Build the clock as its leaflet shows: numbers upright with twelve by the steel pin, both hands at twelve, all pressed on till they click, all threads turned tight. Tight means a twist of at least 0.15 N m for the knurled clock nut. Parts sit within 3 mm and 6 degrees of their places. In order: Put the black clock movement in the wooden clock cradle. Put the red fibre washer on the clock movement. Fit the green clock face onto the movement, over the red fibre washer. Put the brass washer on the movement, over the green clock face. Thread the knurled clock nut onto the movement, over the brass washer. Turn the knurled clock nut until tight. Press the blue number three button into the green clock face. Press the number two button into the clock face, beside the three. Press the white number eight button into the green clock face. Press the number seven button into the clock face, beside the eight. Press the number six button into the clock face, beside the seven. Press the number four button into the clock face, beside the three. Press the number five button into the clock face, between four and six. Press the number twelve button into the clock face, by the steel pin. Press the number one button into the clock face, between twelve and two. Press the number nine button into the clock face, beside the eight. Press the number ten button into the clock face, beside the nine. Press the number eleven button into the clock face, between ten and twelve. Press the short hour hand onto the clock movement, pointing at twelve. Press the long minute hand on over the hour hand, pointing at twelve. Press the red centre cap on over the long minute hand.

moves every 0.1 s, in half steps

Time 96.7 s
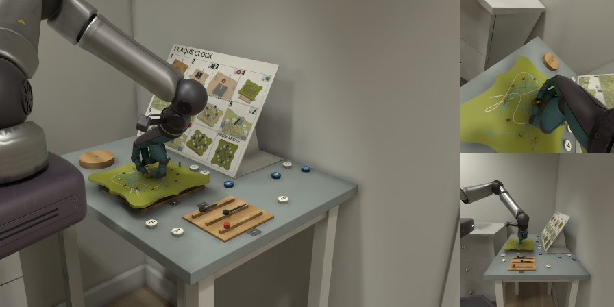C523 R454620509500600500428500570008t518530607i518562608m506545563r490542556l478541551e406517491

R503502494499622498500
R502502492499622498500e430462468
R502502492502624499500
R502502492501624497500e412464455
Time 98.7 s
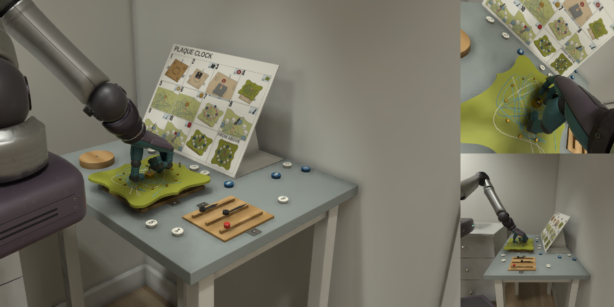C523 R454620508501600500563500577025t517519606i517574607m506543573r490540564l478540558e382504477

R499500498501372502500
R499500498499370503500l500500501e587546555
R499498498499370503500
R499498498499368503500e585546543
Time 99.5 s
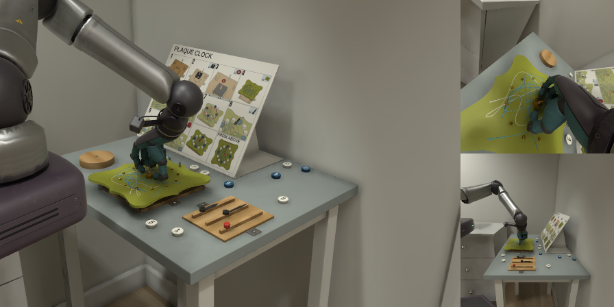C523 R453620509501600500428501570025t517519606i517574607m506544574r490540566l478539560e405519492

R500498496498368501500e516550516
R501498497498368501500
R499500498498370501500
R498500496499370503500
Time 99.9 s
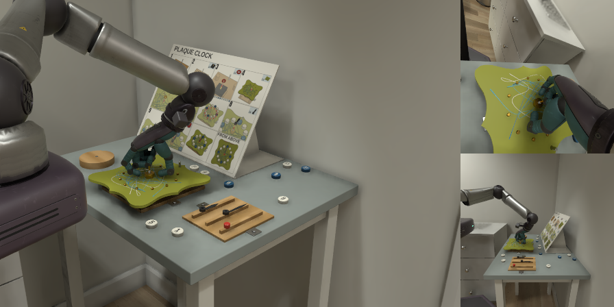C523 R453620508501600500400501492025t517519606i517574607m506544574r490540566l478539560e407527494

R498500496499370503500e462538502
R498498496500370500500
R498498496500370500500
R500498496500370500500
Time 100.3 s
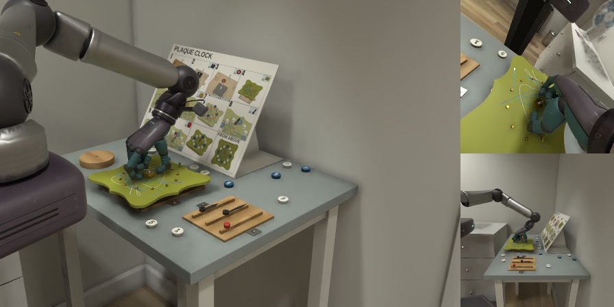C523 R453620508500600500433500426025t517519606i517574607m506544574r490540566l478539560e399532494

R500498496498370501500
R501498497500370500500e401514469
R501498497500370500500t500504500i500496500
R503498496499370498500
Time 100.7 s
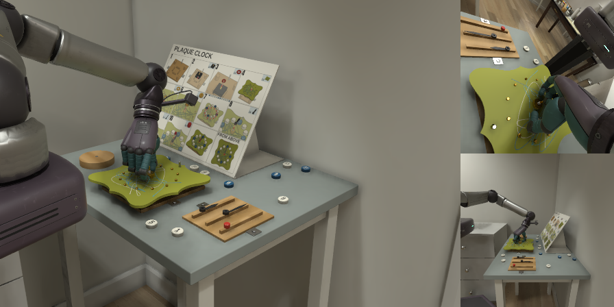C523 R453620508499600500501500400023t517520606i517573607m506544574r490540566l478539560e384534489

R502498495499374498500
R502498495501390497500i500500501
R501498497502414499500t500501499i500498499r500500499
R501498497502446499500t500501500i500499500r500499500
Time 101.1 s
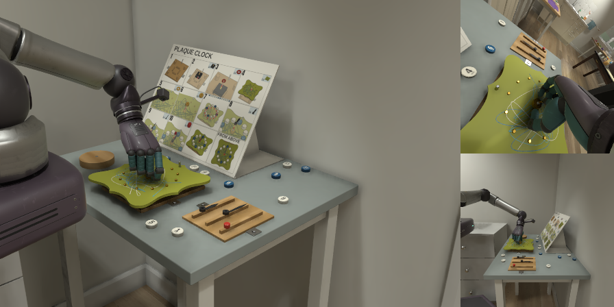C523 R453620507499600500562500421019t517523606i517570608m506544574r490540566l478539560e369531481

Rt500502499i500496499r500500499l501500499
Rt500500501i500500501r500500501l501500500
hold
hold
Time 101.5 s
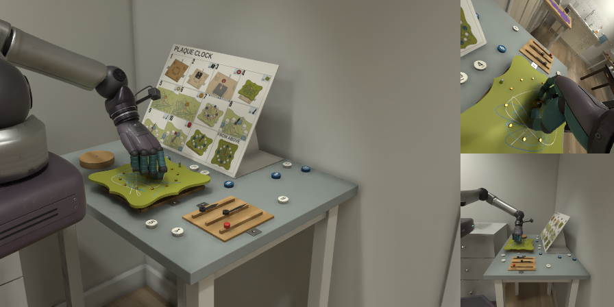C523 R453620507500600500570500429017t517524607i517569608m506544574r490540566l479539560e367530479

Ri500501500
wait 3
Rt501505500i501495500
hold
Ri501495500
Rt500498499i500495500
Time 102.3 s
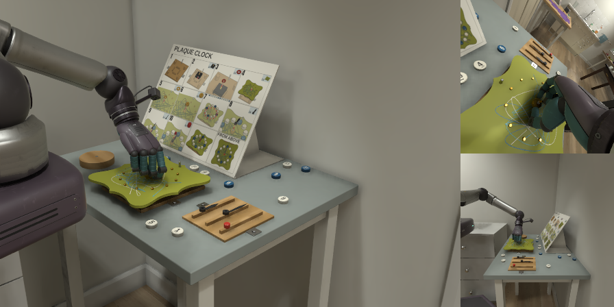C523 R453620507500600500570500429012t517527607i518565608m506544574r490540566l479539560e367530479

Ri500495500
Ri500495500
R502498499500504500500t500501500i500499499r500500499
R500498500500520500500t500506498i501496497m500500498r500500498l500500498
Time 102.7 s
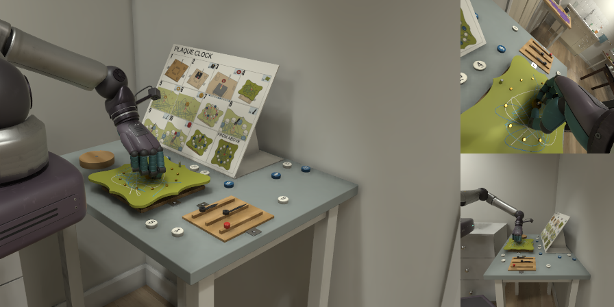C523 R453620507500600500570500428012t517525606i518560608m506544574r490540566l479539560e367530479

R500498500500542500500t500509497i501493495m500500497r500500497
R500498500500572500500t501508497i502492496m500500497r500500497l500500497
R499498498500596500500t501508497i502489496m500500497r500500497
R500500500500612500500i502489495m500500497r500500497l501500498
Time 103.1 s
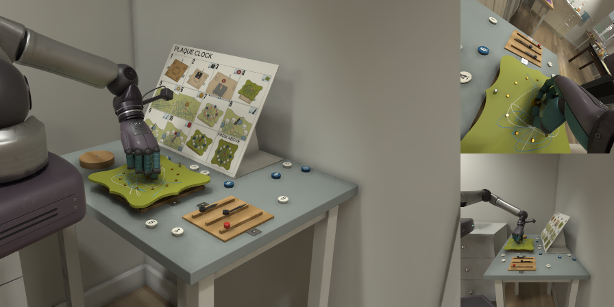C523 R453620508500600500542500409008t517529607i518561608m506544570r490540563l479539556e374532484

R502500499500620500500m500500497r500500497l501501498
R502500499500622500500m500500497r500500497l500501498
R502500499500622500500e597504536
R502502499501622502500m500500497r500501497l500500498
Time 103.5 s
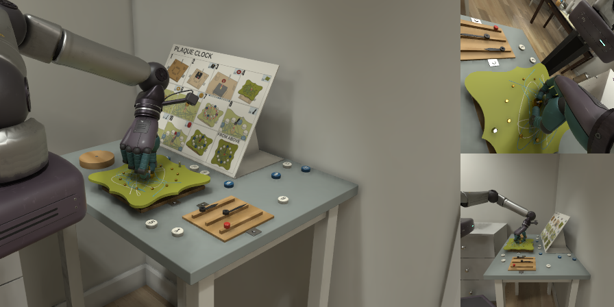C523 R453620508501600500475500403008t517530607i518561608m507544567r490540559l479540554e389533491

R502502499501622502500
R504502498501622502500i502490495m500500497l500501498
R504502498501622502500e575464507
R504502498501622502500m500501498r499501499l500501499
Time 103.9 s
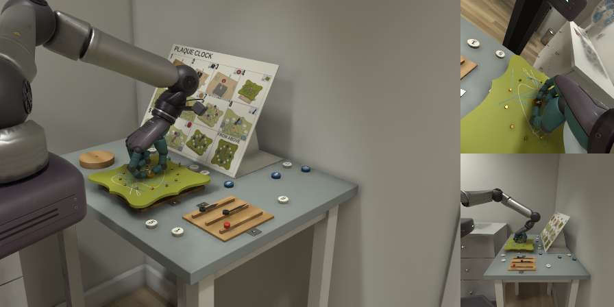C523 R453620509501600500424500435008t517530607i518561608m507544564r491541557l479541552e402530494

R504502498500624500500
R505502497500624500500
R505502497500624500500t502507496r500502499
R504502495502622499500
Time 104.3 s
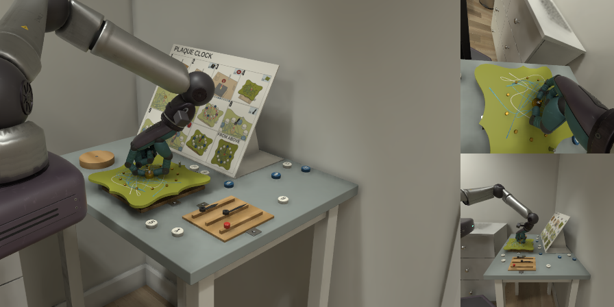C523 R453620509500600500400500507009t517530607i518562608m507545562r490542556l478542551e409523493

R504502495502622499500
R504502495500622500500
R504502495500622500500e472458481
R503502494500622500500
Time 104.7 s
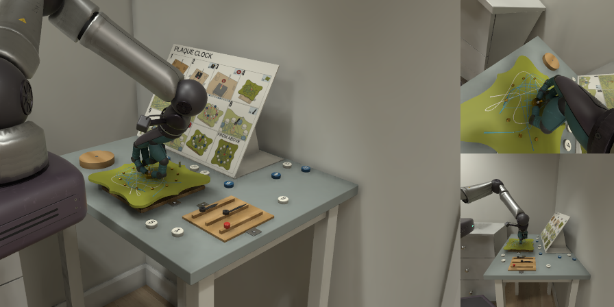C523 R454620509500600500422500563009t517530607i518562608m507545562r490543556l478542551e407515490

R503502494500624500500e443460474
R502502492502624499500
R502502492499622498500e421464463
R501502493499622498500
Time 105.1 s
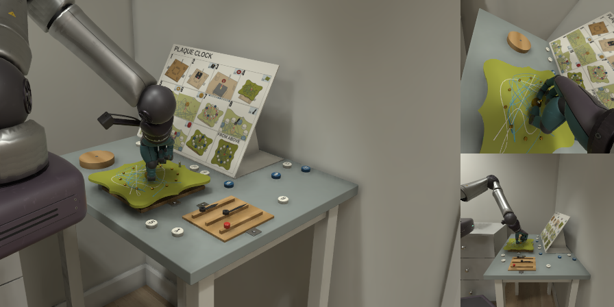C523 R454620509500600500490500599009t518530607i519562608m507545562r490543556l478542551e398509486

R501502493499622498500e410468451
R501500493500624500500
R501500493500620500500
R499500494500604500500
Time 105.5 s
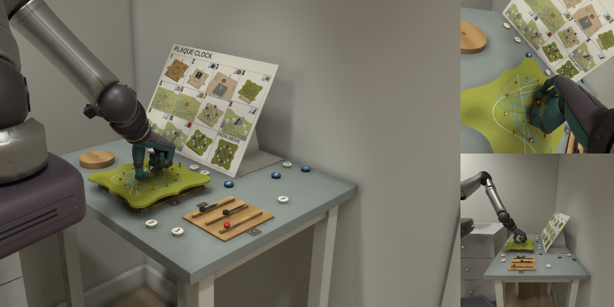C523 R454620508499600500548500587009t518530607i519561608m507545562r490543556l478542551e385502478

R499500494499582498500t501506498i501492497
R500502496499552498500t500502499i500497499
Rt500499500i500501500
Rt500496501i500503500
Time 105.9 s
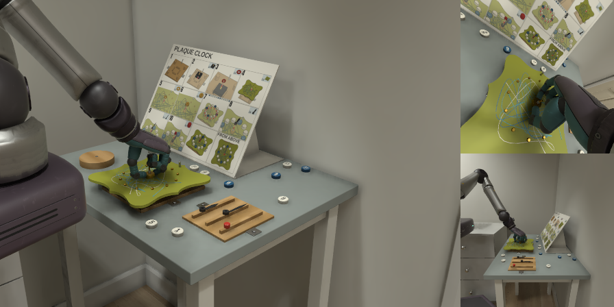C523 R454620508500600500582500558009t517530607i518562609m507545562r490543556l478542551e382499474

Rt500494501i500505500
Rt497488499i498513499m500499505r500498504l500499501
R499498498500498500500t499493499i498510499m500498507l501498505
R499498498500480500500m500499509r500498507l500499504
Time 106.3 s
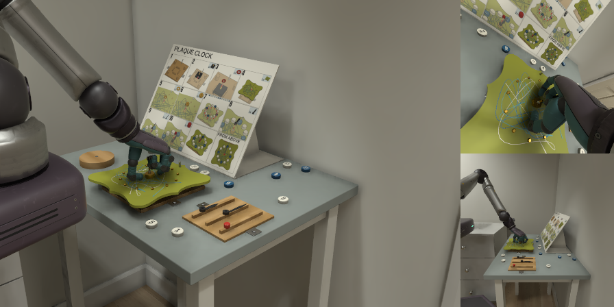C523 R454621508500600500582500557023t516520607i517572608m507544565r490542558l478541552e381500474

R501498497500456500500r500500504l500499502e502516512
R504498498500422500500m500500504r500500504l500500502
R502500499500396500500m500500502r500500502
R501500497500380500500m500500502r500500502e563540552
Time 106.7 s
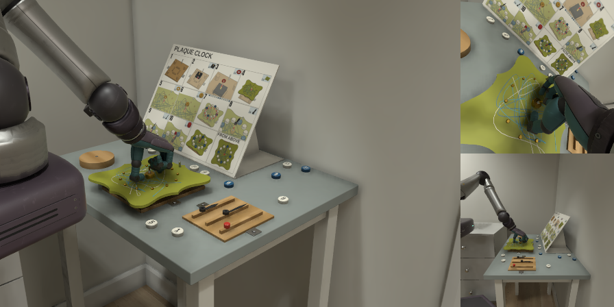C523 R454621508501600499557500582025t517519607i516575608m507543573r490541564l478540557e384503478

R499498498501372502500r500500502l500500502e578542555
R499498498501370502500
R499498498501368502500r500499501e589544547
R499498498501368502500l501500501
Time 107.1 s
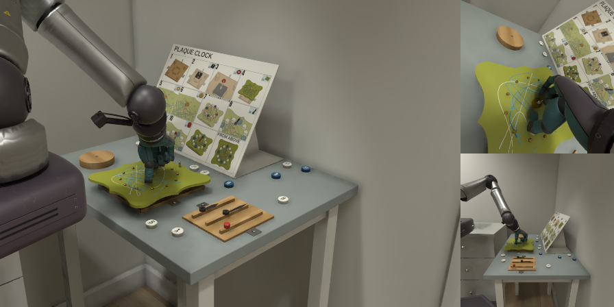C523 R454621509501600500486501599025t517519607i516575608m507543574r490541566l478540558e397510486

R498498496499368503500e571546534
R500498496499370503500
R500500496499370503500l500499501e544552526
R500500496499370503500
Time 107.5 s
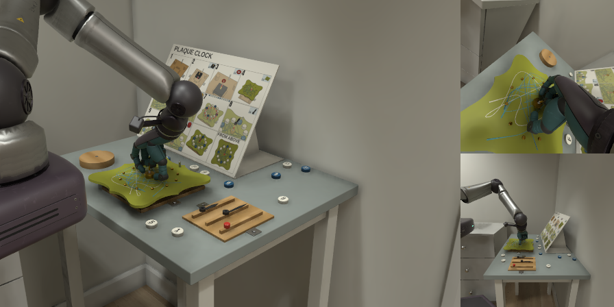C523 R454620509501600500422501563025t517519607i516575608m507543574r490540566l479539559e407517491

R498500496499368503500
R498498496499368503500
R501498497498370501500e491548512
R501498497498370501500
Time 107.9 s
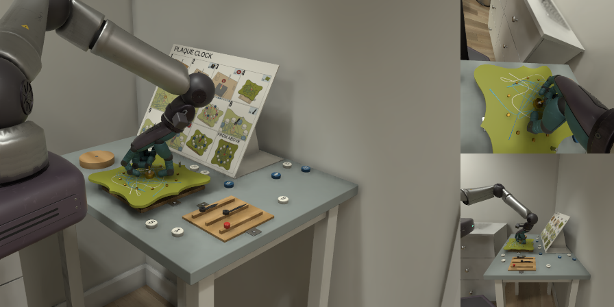C523 R453621508500600500400500492025t517519607i516575608m507543574r490540566l479539560e408524493

R498500496498370501500
R498498496500370500500
R498498496500370500500
R500498496500370500500
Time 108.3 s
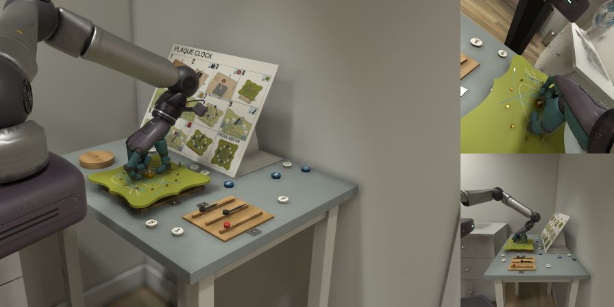C523 R453621508500600500426500433025t517519607i516575608m507543574r490540566l479539560e400529494

R500500496498370501500e412518480
R501498497500370500500
R501498497499370498500t500505500i500495500
R501498497499370498500
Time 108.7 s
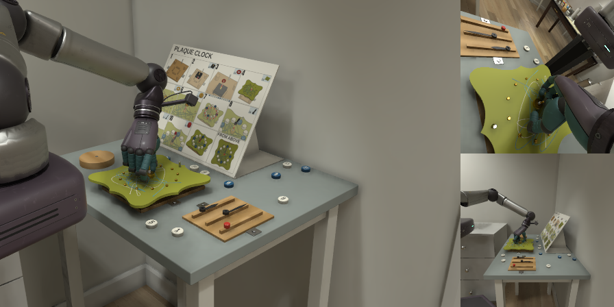C523 R453621508499600500501500400024t517520607i516573608m507543574r490540566l479539560e385531489

R502498495499374498500
R502498495500390500500i500499500
R500498496500414500500
R501498497502446499500t500500499i500497499m500500499l500500499
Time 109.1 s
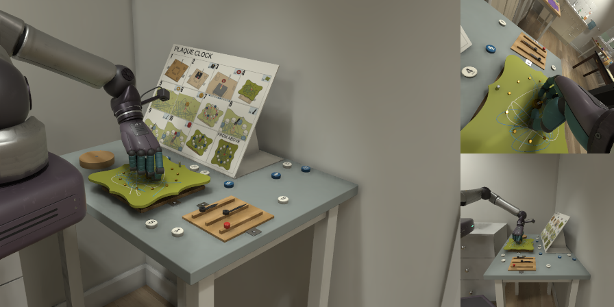C523 R453621507499600499562500421018t517524607i517570608m507543574r490540566l479539560e371527482

Rt500499500i500499500m499500500
R501500497t501500500
Ri500501500
Ri500501500
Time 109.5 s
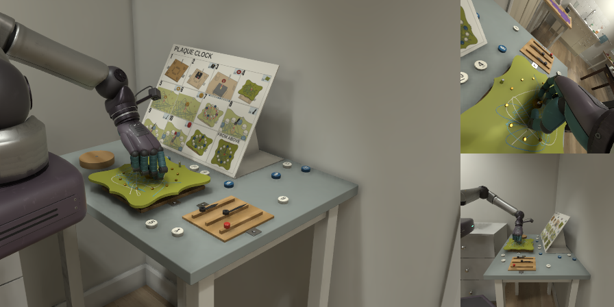C523 R453620508500600500570500429017t517524607i517569608m506543574r490540566l478539559e369526480

Rm501500500l500500501
hold
R501498497
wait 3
Rt500505500i500495500
hold
Ri501495500
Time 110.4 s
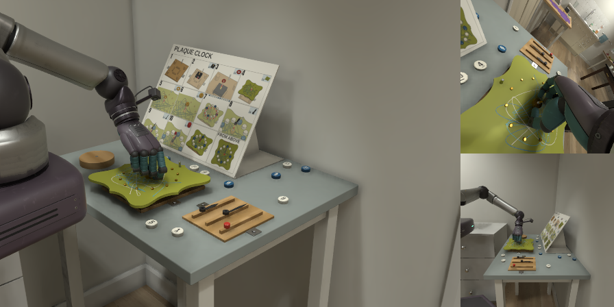C523 R453621508500600500570500429012t517527607i517566608m507543574r490540566l478539560e369526480

R501498497t500498500i501495500
Ri501495500
R501498497500502500500i500495500
R499498498500504500500t500503499i500498499l501500499
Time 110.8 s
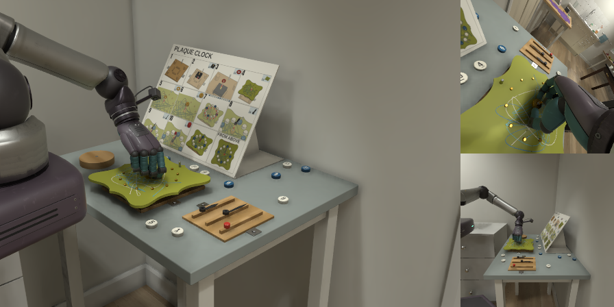C523 R453620507500600500570500429012t518526607i518561608m507543574r490540566l478539560e369526480

R500498500500520500500t500507497i501496497m500500497r500500497l501500497
R500498500500542500500t500510496i501493495
R500498500500572500500m500500497r500500497l501500497
R499498498500596500500t501509497i502490496m500500497r500500497l501501497
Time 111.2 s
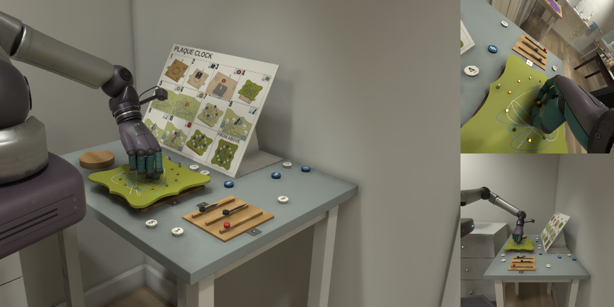C523 R453620508500600500559500419008t517529606i518561607m507543571r490540563l479539557e373528482

R499498498500612500500t502508497m500500497r500500497
R502498499500618500500m500500497r500500497l500500498
R502500499500622500500t502508496m500500497r500500497l500500498e595516541
R502500499500622500500
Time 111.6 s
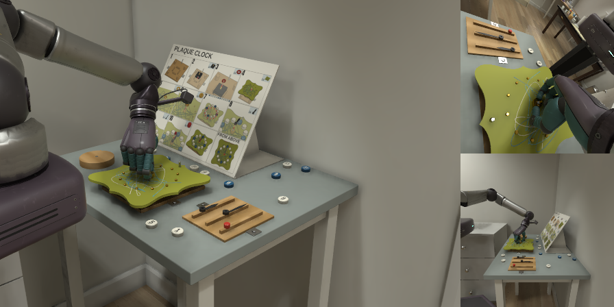C523 R453620508501600500501500400008t516530607i518562608m507543568r490540560l479539554e387531490

R502500499501622502500m500500497r500501498l500501498
R502500499501622502500
R503500501501622502500
R503500501501622502500m500501498r499501499l500501499
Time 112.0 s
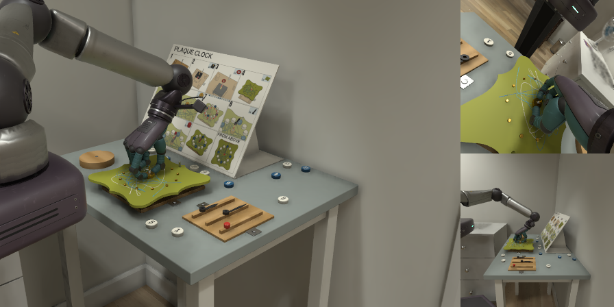C523 R453620508501600500430500428008t517530607i518562608m507543564r491540558l479540552e400530494

R504500500501622502500
R504500498503622501500e538474500
R504500498502624499500m500501500r500501499
R504500498502624499500
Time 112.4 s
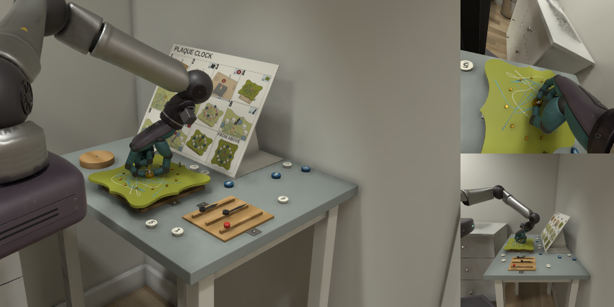C523 R453620509500600500401500490008t517530607i518562608m507545563r490541557l478541551e407525494

R505500497500624500500
R505500497501622502500e493460488
R505500497500622500500
R504500495502622499500
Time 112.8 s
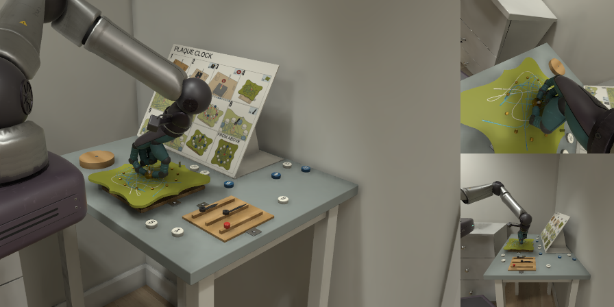C523 R454620509500600499417500557009t517530607i519562608m507545563r490542556l478541551e407519492

R504500495502622499500e455458476
R504500495502620499500
R502500495500620500500
R502500495500620500500e421462463
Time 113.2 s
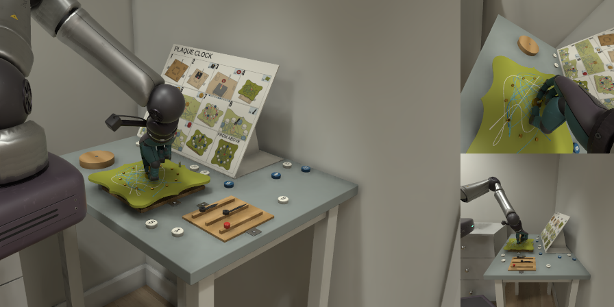C523 R454620509500600500473500596009t518530607i519562608m507545563r490542556l478541551e400511487

R502500495500620500500
R502500495499620498500
R502500495499622498500e417466447
R502500495501618497500
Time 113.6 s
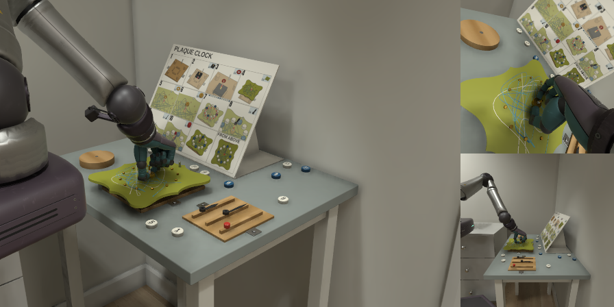C523 R454620508499600500541501591009t518530607i519562608m507545563r490542556l478541551e387505480

R500500496501602497500
R500500496499580498500t501506497i501493496r500501500
R501500497500550500500t500502499i500497499
Rt500499500i500501500r500499500
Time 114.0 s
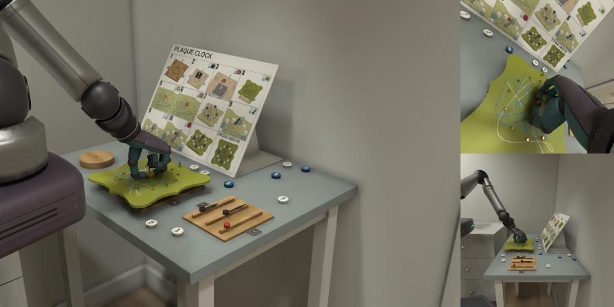C523 R454620508500600500580500559009t518530607i518562608m507545563r490542556l478541551e381500474

Rt500496500i500503500r500499500
Rt500494500i500505500
Rt498489500i498513499m500499505r500500503l500500503
R499500498500496500500t498492499i498510499m500500506r500499504l500499503
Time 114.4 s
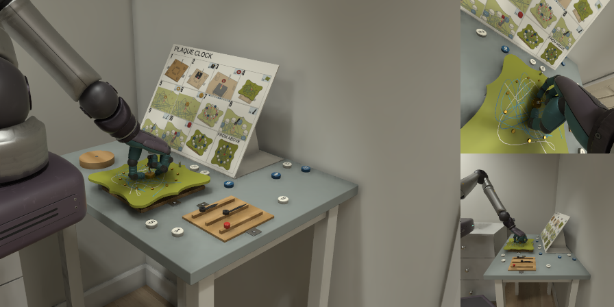C523 R454621508500600500583500556019t517523607i518569608m507545564r490541557l478541552e381500474

R499500498500478500500t499497499m500500506r500499507l500499504
R499498498500454500500m500500505l501499504
R502498499500420500500m499499505r500500504l500500503e515530528
R503498501500392500500l500500502
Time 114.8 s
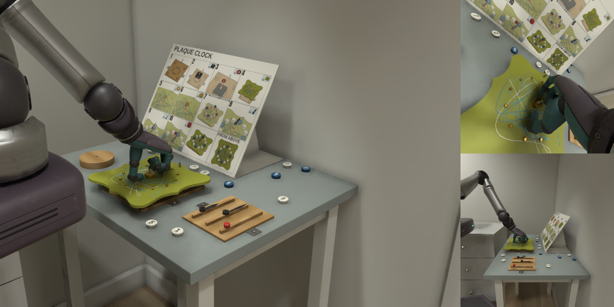C523 R454621508500600500573500568025t516519606i516575607m507544571r490540564l479540557e382502476

R502500499500372500500r500500502l500500502e560544556
R499500498501364502500m500500501
R499498498501362502500e591546555
R499498498501362502500l500499501
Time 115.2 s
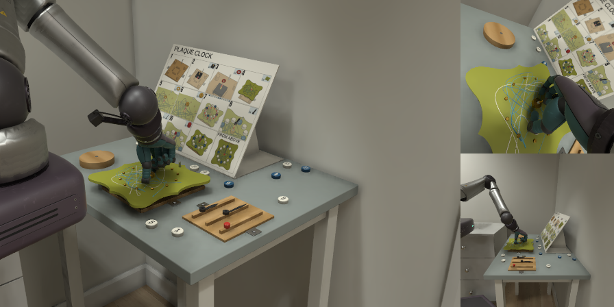C523 R454621509501600500501500600025t516520606i516575607m506544574r490540566l478540559e393510485

R498498496499362503500e584550541
R498498496499362503500l501499501
R498498496499364503500e555554529
R498498496499364503500
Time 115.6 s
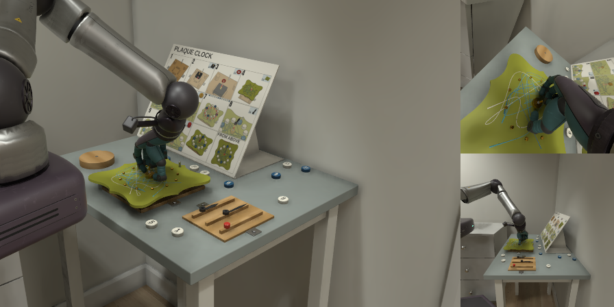C523 R454621509501600500430501571025t516520606i516575607m506544574r490540566l479539560e405517491

R498498496499362503500
R500498496499362503500
R500498496499362503500e495548512
R501498497498364501500t500504500i500495500
